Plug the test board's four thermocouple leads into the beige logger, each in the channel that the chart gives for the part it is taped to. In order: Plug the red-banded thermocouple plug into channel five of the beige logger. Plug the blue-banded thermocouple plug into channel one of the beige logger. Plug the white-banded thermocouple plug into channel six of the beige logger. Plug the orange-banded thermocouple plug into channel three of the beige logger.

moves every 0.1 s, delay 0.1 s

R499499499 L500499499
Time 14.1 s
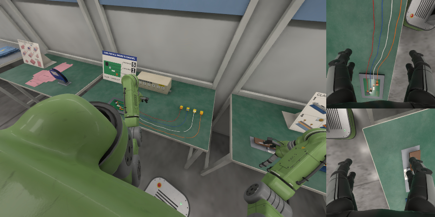C551 R642658294498600508557494582126t518426647i518574647m482574647r482426647e586625246 L454657379506600503468504406126t518574647i518426647m482426647r482574647e459622305 E535551

R500499497500497499500t500506500i500494500m500494500r500506500 L500499499
R501500495501492497500t500512500i500489500m500489500r500511500
R501500492501487496500i500489500m500489500r500511500
R501500490501485495500t500509499i500489499m500489499r500511499
R501499488501485495500t500506500i500489500m500489500r500511500
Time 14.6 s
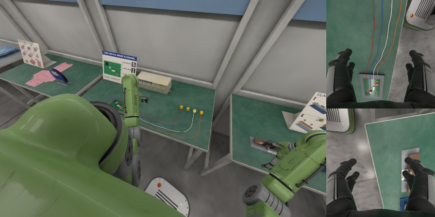C551 R642658293501600509545491589109t518438647i518563647m482563647r482437647e585627244 L454657379506600503468504406126t518574647i518426647m482426647r482574647e459622305 E535551

R501499487501485495500t500505500i500489500m500489500r500511500
R500500486500484494500t500506500i500488500m500488500r500512500
R500501484500483494500t500507500i500489500m500489500r500511500
R499500482499483494500t500508500i500489500m500489500r500511500
R497501480499483494500t500508500i500488500m500488500r500512500
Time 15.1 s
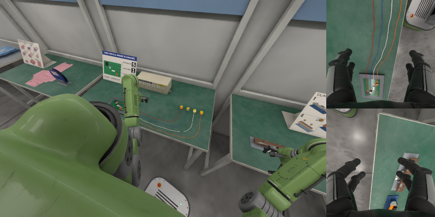C551 R643658286509599511517487598083t518447647i518546647m482546647r482454647e581630239 L454657379506600503468504406126t518574647i518426647m482426647r482574647e459622305 E535551

R496500479499483493500t500508500i500488500m500488500r500512500
R495501478499483493500t500509500i500488500m500488500r500512500
R494501478498482494500t500509500i500489500m500489500r500511500
R493501479498482494500t500510500i500495500m500495500r500505500
R493500480498483493500t500512500i500496500m500496500r500504500
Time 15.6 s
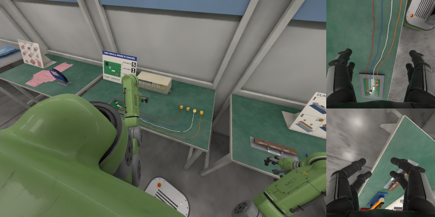C551 R641659275517598513483489598053t518460647i518530647m482530647r482470647e574635232 L454657379506600503468504406126t518574647i518426647m482426647r482574647e459622305 E535551

R493500481498483493500t500508500i500499500m500499500r500501500
R493500483497483493500t500508498i500485496m500485496r500515496
R493501484497483493500t500502500i500499500m500499500r500501500
R494501486497483493500t500505499i500493498m500493498r500507498
R494501487497483493500t500501501i500506502m500506502r500494502
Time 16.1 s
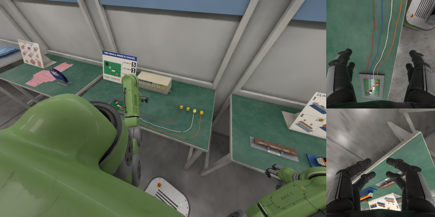C551 R637659267525596516453498588034t518472646i518522646m482522646r482478646e566639225 L454657379506600503468504406126t518574647i518426647m482426647r482574647e459622306 E535551

R495500488496484493500i500504501m500504501r500496501
R495500489496485493500
R495500491496485493500
R495501492496486494500
R496500494496487494500
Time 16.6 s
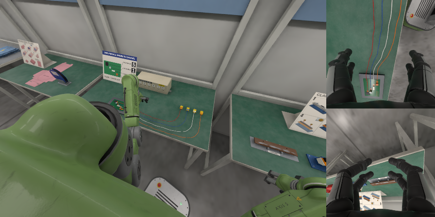C551 R635659262532593518430510571037t518473647i518526647m482526647r482474647e558641220 L454657379506600503468504406126t518574647i518426647m482426647r482574647e459622306 E535551

R498500495497488494500
R499500496498491496500
R499500497
Re494492497
R500500499500500500500
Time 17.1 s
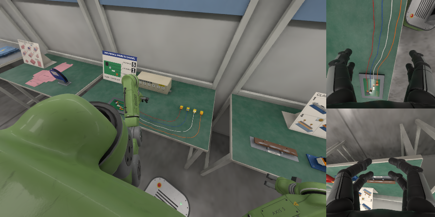C551 R634659260535592519421518559037t518473647i518526647m482526647r482474647e554642218 L454657379506600503468504406126t518574647i518426647m482426647r482574647e459622306 E535551

R500500499
hold
hold
hold
R500499498
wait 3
B501502501
B503507502
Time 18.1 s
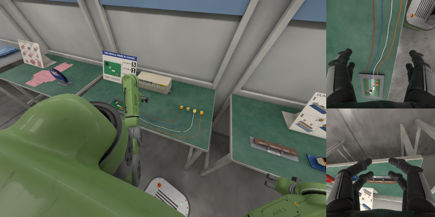C551 R634659260535592519421518559037t518473647i518526647m482526647r482474647e554642218 L454657379506600503468504406126t518574647i518426647m482426647r482574647e459622306 E535551

B506514503
R498499501 B509521505
B512528508
B514535510
B517541511
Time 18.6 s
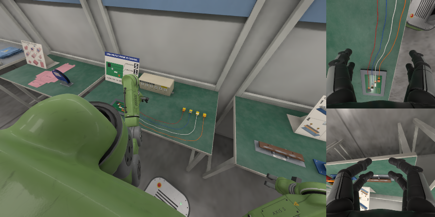C551 R634659261535592519421518559037t518473647i518526647m482526647r482474647e553642219 L454657380505600503467505406126t518574647i518426647m482426647r482574647e458622307 E535551

B519547512
B521551514
B522556515
Re496496498 B524560516
Re496493498 Le500501500 B526563517
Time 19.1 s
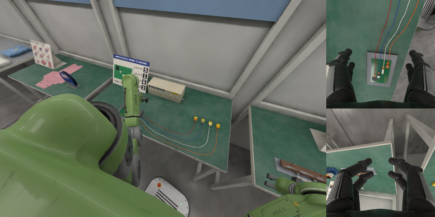C551 R634659260535592519421518559037t518473647i518526647m482526647r482474647e553642219 L454657379506600503467504406126t518574647i518426647m482426647r482574647e459622306 E535551

B527565517
B527567518
B527568518
B527568518
B527566517
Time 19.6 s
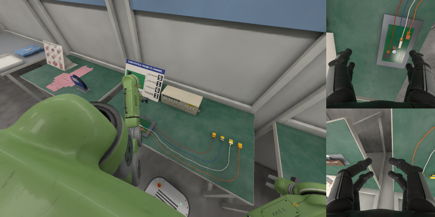C551 R634660260535592519421518559037t518473647i518526647m482526647r482474647e552641217 L454658379506600503468504406126t518574647i518426647m482426647r482574647e459623306 E535551

B526564517
B525562517
B524559516
B523555515
B521551514
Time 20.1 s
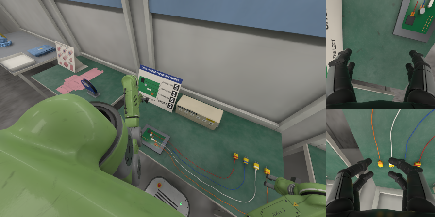C551 R634660259535592518421518559037t518473647i518526647m482526647r482474647e553641217 L454659379506600503468504406126t518574647i518426647m482426647r482574647e459623305 E535551

B518545512
B516540510
B514533509
B511527508
B508520506
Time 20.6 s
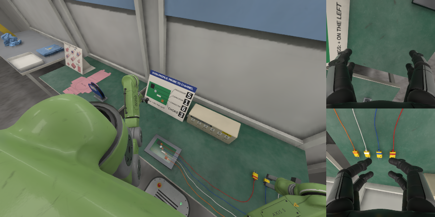C551 R635660259535592518421518559037t518473647i518526647m482526647r482474647e553641216 L455659378506600502468504406126t518574647i518426647m482426647r482574647e460623305 E535551

B505513503
hold
hold
hold
E493501
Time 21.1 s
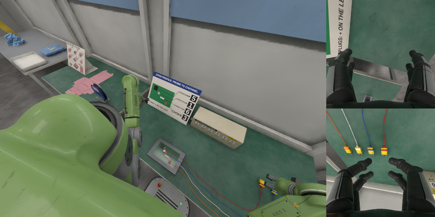C551 R635660259535592518421518559037t518473647i518526647m482526647r482474647e553641217 L455659378506600502468504406126t518574647i518426647m482426647r482574647e460623305 E535551

E472502
E439505
E406508
E381511
E373511
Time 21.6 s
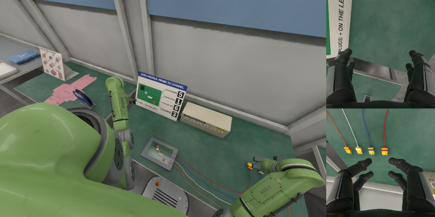C552 R626660286531592525411518543037t518473647i518526647m482526647r482474647e555640229 L427658368505600504486504401126t518574647i518426647m482426647r482574647e446623297 E524552

E382510
E407508
E443505
hold
hold
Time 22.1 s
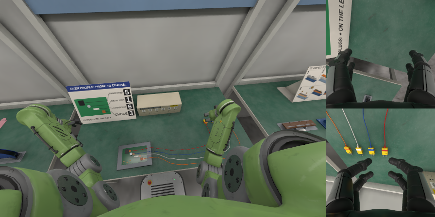C555 R577659348513592538402518489037t518473647i518526647m482526647r482474647e547640261 L365657311502600506541504409126t518574647i518426647m482426647r482574647e418622261 E491555

hold
hold
hold
hold
R501506500497500501500
R501514502495500502500
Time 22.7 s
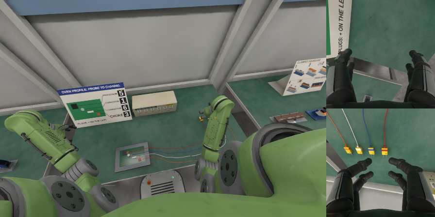C555 R573659350511592538403518485037t518473647i518526647m482526647r482474647e546640263 L362657306502600506544504411126t518574647i518426647m482426647r482574647e418622258 E489555

R502523503493500502500
R503529504492499502500
R503529504492499502500
R502527503492500502500
R502522502493500502500
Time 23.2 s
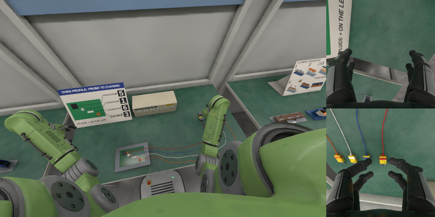C555 R574672352508597525402512483037t518473647i518526647m482526647r482474647e548640267 L362657306502600506544504411126t518574647i518426647m482426647r482574647e418622258 E489555

R502516502494500502500
R501508500496500501500
R500503499
hold
hold
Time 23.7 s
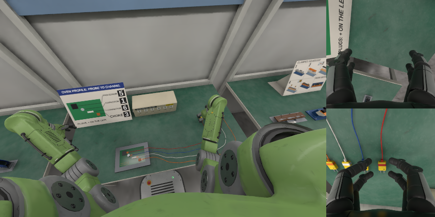C555 R574679353506598517402509482037t518473647i518526647m482526647r482474647e549639271 L362657306502600506544504411126t518574647i518426647m482426647r482574647e418622258 E489555

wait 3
R500499500
hold
hold
R500500499
hold
R500503500499500501500
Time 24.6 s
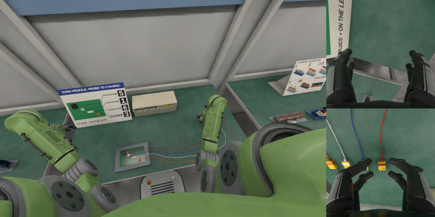C555 R574678353506598517402509482037t518473647i518526647m482526647r482474647e549639271 L362657306502600506544504411126t518574647i518426647m482426647r482574647e418622258 E489555

R500507503496500502500
R500511504493499502500
R501512503491499502500
R501511501491500503500
R500509501492500503500
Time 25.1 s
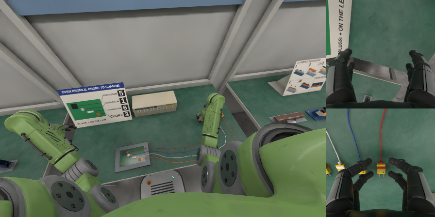C555 R574683354502600507402504480037t518473647i518526647m482526647r482474647e551638277 L362657306502600506544504411126t518574647i518426647m482426647r482574647e418622258 E489555

R500508500495500502500t500505500i500495500m500495500r500505500
R500505499
R501503498t500505500i500495500m500495500r500505500
R501501499500500500500t500505500i500495500m500495500r500505500
R500501499t500505500i500495500m500495500r500505500
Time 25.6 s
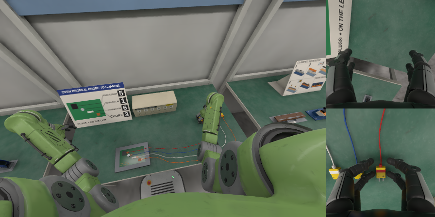C555 R574687354500600501402500480028t518478647i518522647m482522647r482478647e552637281 L362657306502600506544504411126t518574647i518426647m482426647r482574647e418622258 E489555

Rt500505500i500495500m500495500r500505500
R500501499t500505500i500495500m500498500r500501500
Rt500505500i500495500m500500499
Rt500505500i500495500
R501501499t500505500i500495500
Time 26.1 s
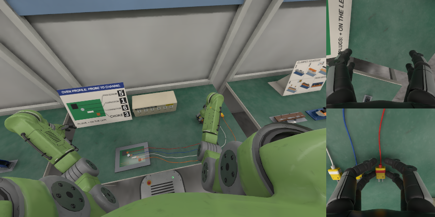C555 R574687354500600500402500480013t518486647i518515647m482519647r482480647e552637281 L362657306502600506544504411126t518574647i518426647m482426647r482574647e418622258 E489555

R501502499t500505500i500495500
Rt500505500i500495500m500501501
Rt500505500i500495500
Rt500505500i500494500
Rt500505500i500494500
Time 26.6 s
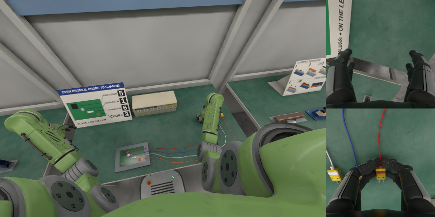C555 R574687354500600500402500480000t518493647i518508647m482521647r482480647e552637281 L362657306502600506544504411126t518574647i518426647m482426647r482574647e418622258 E489555

Rt500506500i500494500
Rt500506499i500492499
Rt500513493i500481490m500481493r500518493
Rt500525484i500465477m500465483r500534483
Rt500533476i500455463m500455472r500544472
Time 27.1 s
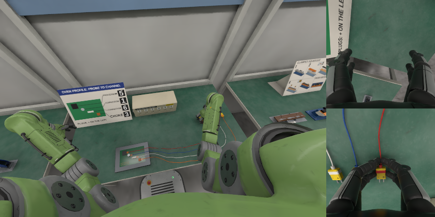C555 R574687354500600500402500480000t518496648i518506648m482519647r482483646e552637281 L362657306502600506544504411126t518574647i518426647m482426647r482574647e418622258 E489555

Rt500531478i500457466r500543473
Rt500530479m500457473
R500495499
R500485498
R498473496503500499500r500542474
R495464493509500498500
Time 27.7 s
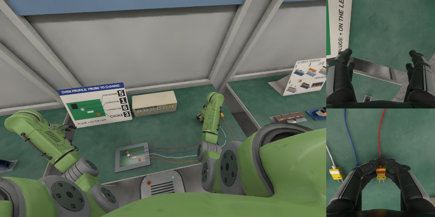C555 R574685354500600500402500480000t518497646i518506648m482518646r482484646e552636281 L362657306502600506544504411126t518574647i518426647m482426647r482574647e418622258 E489555

R484462491513500497500
R469466491514501498500
R456475493513501499500
R449485497510500501500
R446492499506500503500
